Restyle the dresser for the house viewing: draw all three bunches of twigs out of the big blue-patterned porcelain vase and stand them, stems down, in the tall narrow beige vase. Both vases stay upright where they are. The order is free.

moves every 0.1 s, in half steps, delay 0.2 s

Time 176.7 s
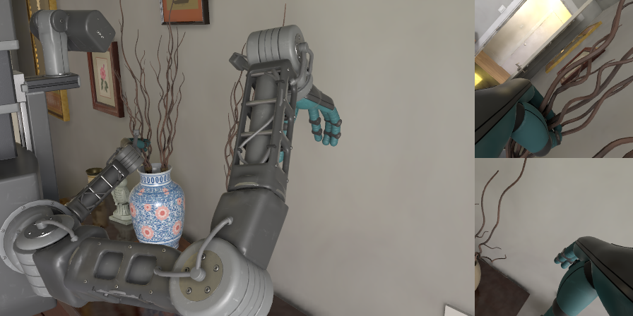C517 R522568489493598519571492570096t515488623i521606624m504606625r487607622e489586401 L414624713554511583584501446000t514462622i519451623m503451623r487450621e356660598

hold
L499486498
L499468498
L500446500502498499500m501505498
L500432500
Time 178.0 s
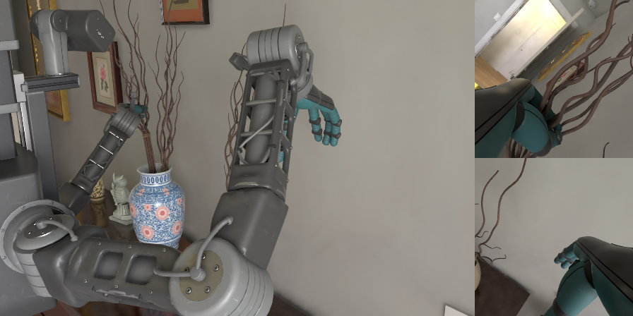C517 R522568489493598519571492570096t515488623i521606624m504606625r487607622e489586401 L414591711554510584584502446000t515462622i519451623m504451623r487451621e363649608

L498392492502500499500e529440530
L499392494e530434529
L495392496
L495394491500502500500
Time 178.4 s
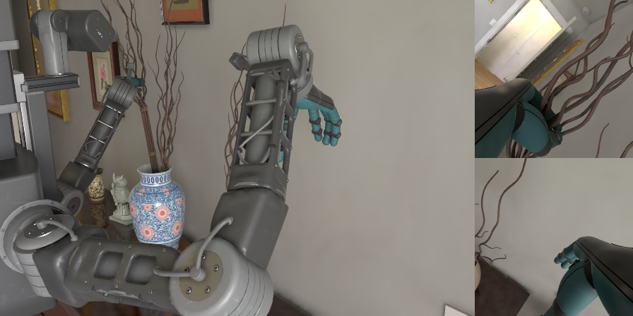C517 R522568489493598519571492570096t515488623i521606624m504606625r487607622e489586401 L414568710554509584584503446000t515462622i519451623m504451623r488451621e369637615

L493412467500512500500
L489434437500522500500
L485468414500530500500e484514500
L485492402502534499500i501512494m501504498r501504498e476534495
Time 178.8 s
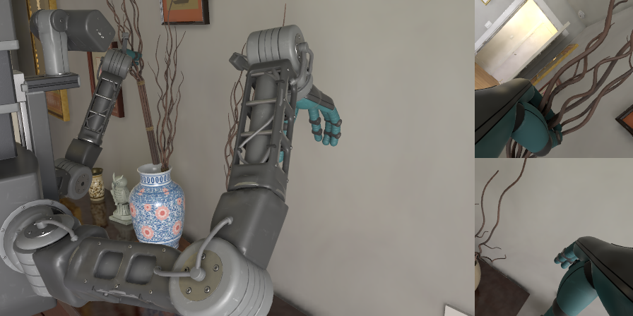C517 R522568489493598519571492570096t515488623i521606624m504606625r487607622e489586401 L413547706556509582582503443000t515462622i519451623m504451623r488451621e375624619

L488508399501538502500e478542490
L490510398501540502500e486538487
L494510402500540500500i495508496e492532486
L499512406500538500500e499526487
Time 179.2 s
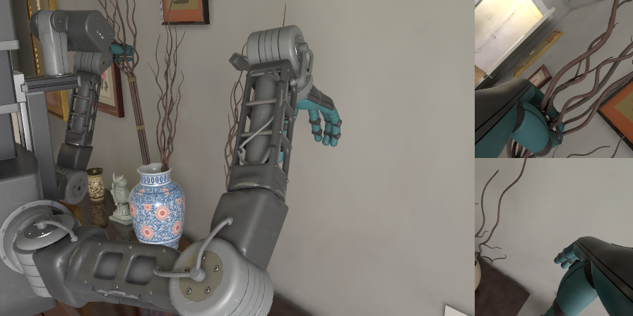C517 R522568489493598519571492570096t515488623i521606624m504606625r487607622e489586401 L410544686574508567567504426000t516462622i525452622m504451623r488450621e372629618

L506512411498538501500e506520487
L514512416498540501500t504478491i497512495e514516488
L522510423500540500500e517512486
L530510427500538500500e522512485
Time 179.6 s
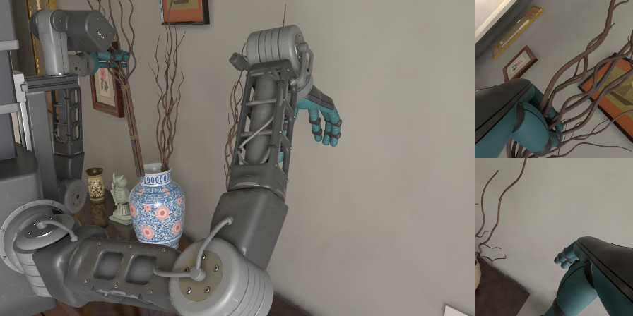C517 R522568489493598519571492570096t515488623i521606624m504606625r487607622e489586401 L411546665589508544544505410000t515462622i522451623m505451623r488451621e371635615

L536510431500538500500e523508484
L542510437500538500500
L547510441500540500500
L549510442498540501500
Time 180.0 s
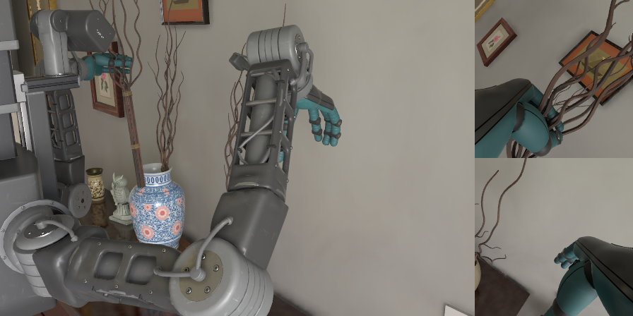C517 R522568489493598519571492570096t515488623i521606624m504606625r487607622e489586401 L417548649598508518518506402000t515462622i523451623m505451623r488451621e375638612

L549510442498538501500
L550510443500538500500
L552512442500538500500
L553510444500538500500t505478491i497513494
